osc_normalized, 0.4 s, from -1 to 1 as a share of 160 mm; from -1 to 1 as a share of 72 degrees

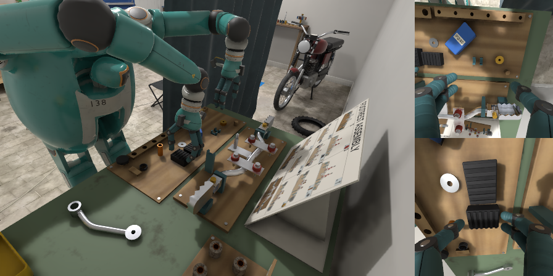R 412 48 882, 0 -23 -97, 100 -2 1, 64, tips 0 -43 146, 12 38 147, -12 38 147. L 430 285 992, 0 0 -100, -1 100 0, 94, tips 0 56 145, 12 -55 147, -12 -55 147. Base. Camera 762 -406 1346, -41 71 -57, 83 55 9

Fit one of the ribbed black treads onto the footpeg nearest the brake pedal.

[0.003, 0.001, -0.047, 0.000, 0.000, 0.000, 0.36, 0.000, 0.051, -0.006, 0.000, -0.027, -0.005, 0.000, -0.035, -0.005, 0.000, 0.000, 0.000, 0.000, 0.000, 0.000, -0.50, 0.000, 0.000, 0.000, 0.000, 0.000, 0.000, 0.000, 0.000, 0.000, 0.000, 0.000, 0.000]
